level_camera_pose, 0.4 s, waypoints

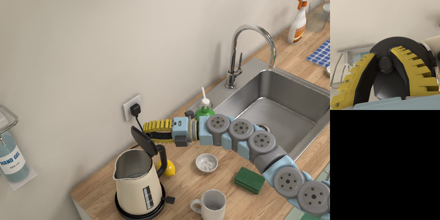R -101 774 705, -99 10 10, 11 99 11, 19. Camera 1976, -4 69 72, 100 5 0
R475694426401510510511599511019

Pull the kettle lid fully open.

R476694427401507510508599507017
